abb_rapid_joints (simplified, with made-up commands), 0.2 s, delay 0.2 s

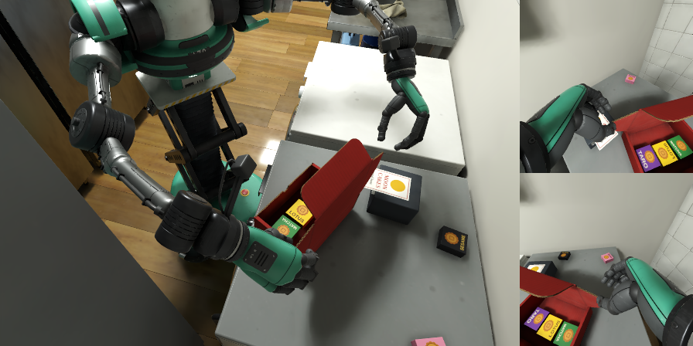R joints 82 22 -44 43 84 -68 7, 705 -122 223, -14 58 -81, 97 25 1, 26, tips 15 26 124, 21 67 125, 4 67 125, -12 68 122, -27 70 109. L joints 90 62 -78 96 79 -48 63, 621 218 222, 15 -57 -81, -97 -25 0, 26, tips 15 -26 124, 21 -67 125, 4 -67 125, -13 -68 121, -28 -70 109. Torso joints 270. Base. Camera 846 -299 720, -50 35 -79, 57 82 0
T_ROB_R: MoveAbsJ [82.3,21.6,-44.4,43.5,83.9,-67.7,7.0], v10, fine, tool0;
T_ROB_R: g_MoveTo 26.0;
T_ROB_R: Set_thumb [14.9,26.2,124.5];
T_ROB_R: Set_index [21.4,67.2,125.4];
T_ROB_R: Set_middle [4.1,67.2,125.0];
T_ROB_R: Set_ring [-12.3,67.9,121.9];
T_ROB_R: Set_little [-27.2,70.1,108.8];
T_ROB_L: MoveAbsJ [90.5,62.5,-78.5,95.7,78.9,-48.0,62.6], v10, fine, tool0;
T_ROB_L: g_MoveTo 25.7;
T_ROB_L: Set_thumb [15.0,-26.5,124.0];
T_ROB_L: Set_index [21.0,-67.3,125.3];
T_ROB_L: Set_middle [3.9,-67.1,125.2];
T_ROB_L: Set_ring [-12.6,-67.8,121.1];
T_ROB_L: Set_little [-27.8,-70.1,109.3];
Set_torso [269.6];
Set_base [0.0,0.0,0.0];

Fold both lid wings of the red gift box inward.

T_ROB_R: MoveAbsJ [77.0,25.6,-44.8,54.0,81.9,-64.5,13.4], v300, fine, tool0;
T_ROB_R: g_MoveTo 26.1;
T_ROB_R: Set_thumb [15.0,26.1,124.5];
T_ROB_R: Set_middle [4.1,66.5,125.2];
T_ROB_R: Set_ring [-12.2,67.9,121.9];
T_ROB_R: Set_little [-27.2,70.2,108.9];
T_ROB_L: MoveAbsJ [88.6,61.1,-79.2,96.0,75.9,-45.5,64.3], v150, fine, tool0;
T_ROB_L: Set_thumb [15.1,-26.6,124.5];
T_ROB_L: Set_index [21.0,-66.8,125.2];
T_ROB_L: Set_middle [3.9,-66.9,125.2];
T_ROB_L: Set_little [-27.7,-69.9,109.2];
